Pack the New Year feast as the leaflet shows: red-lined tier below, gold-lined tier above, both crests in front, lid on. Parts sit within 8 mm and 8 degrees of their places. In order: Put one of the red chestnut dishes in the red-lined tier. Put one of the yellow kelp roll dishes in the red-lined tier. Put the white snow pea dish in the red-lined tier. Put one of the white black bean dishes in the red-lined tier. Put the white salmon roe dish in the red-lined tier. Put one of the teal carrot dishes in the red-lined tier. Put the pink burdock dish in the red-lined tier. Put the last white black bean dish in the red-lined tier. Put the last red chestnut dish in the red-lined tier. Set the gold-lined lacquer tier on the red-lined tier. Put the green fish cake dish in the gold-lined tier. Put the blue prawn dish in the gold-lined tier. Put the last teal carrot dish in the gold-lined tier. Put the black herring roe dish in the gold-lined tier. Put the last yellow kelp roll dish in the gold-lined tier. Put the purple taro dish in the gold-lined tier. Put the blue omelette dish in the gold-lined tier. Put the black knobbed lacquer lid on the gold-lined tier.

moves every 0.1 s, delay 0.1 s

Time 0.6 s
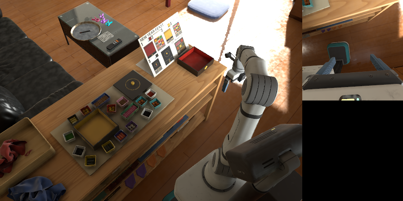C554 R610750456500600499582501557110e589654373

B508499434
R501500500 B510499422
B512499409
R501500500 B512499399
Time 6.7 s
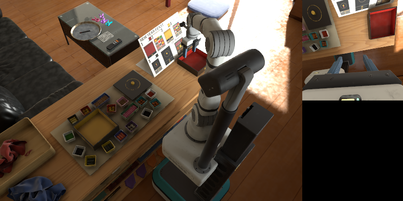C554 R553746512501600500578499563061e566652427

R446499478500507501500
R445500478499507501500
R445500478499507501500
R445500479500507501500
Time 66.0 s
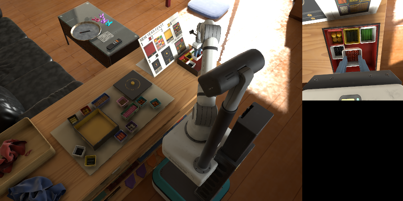C554 R584806573500600500570500571034e577696495

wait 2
R500506501
R500514502500500499500
R500522502
R499525501
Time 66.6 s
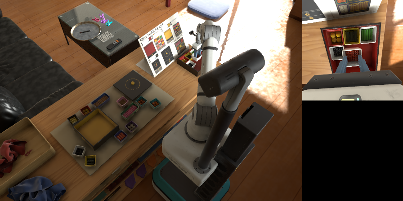C554 R584809573500600500570500571034e577698496

R500524499
R500519500
R500513500
R500507500
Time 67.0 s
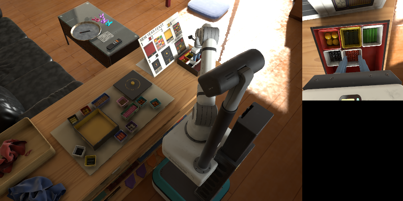C554 R584819574501600500570500571034e577704500

hold
hold
R500501499500500500490
R500501499500500500490
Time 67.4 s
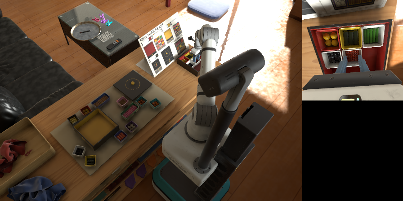C554 R584820574501600501570499571034e577704500

R500501500499500500490
R500501500499500500495
R500500500
hold
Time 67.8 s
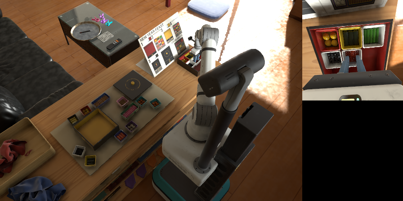C554 R584820574501600500570500571021e577704500

R500496500
R500489500500500501500
R499477498
R498464496
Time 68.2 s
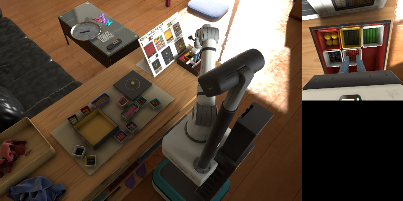C554 R584816574500600500570500571021e577701499

R489464486
R477479470500501500500
R467493457500502500500
R464498452500502500500
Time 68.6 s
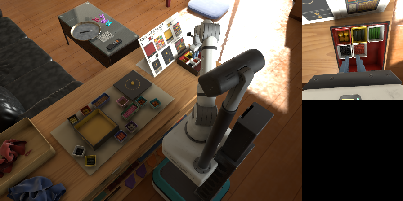C554 R575806563500600500571500570021e572688490

R464499452500502500500
R465500453499502500500
R464499453499502500500
R464499453499502500500
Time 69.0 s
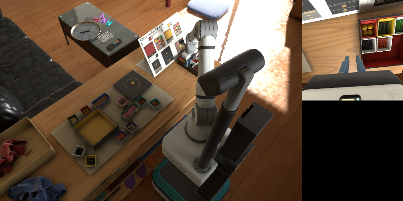C554 R563806546500600500573499568021e566680482

R464499453500502500500
R465500453500502501500
R465500453499502501500
R464500453499502500500
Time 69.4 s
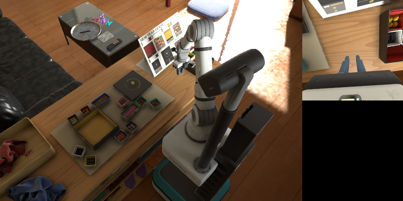C554 R546805523500600500575500566021e556670470

R463500453500502500500
R464500452500502501500
R465500452499502501500
R464500453499502501500
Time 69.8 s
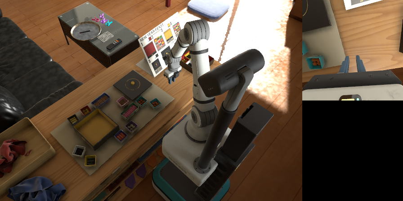C554 R533805506500600501577499564021e550666463

R463501454499502500500
R464502453499502500500
R466506455499502501500
R467510458500502501500
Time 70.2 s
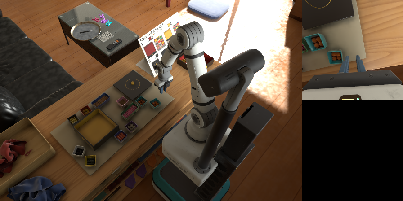C554 R517807484501600500579499561021e540663452

R473513466
R482514478
R491512489499501501500
R497508496
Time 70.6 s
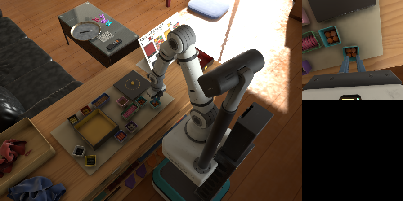C554 R509811474501600501580499560021e533665450

R499505499
hold
hold
hold
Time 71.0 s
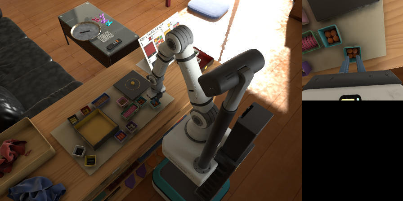C554 R508813474500600500580500560021e530666451

hold
R500502500
R500504501500499500500
R500506501
R499506501
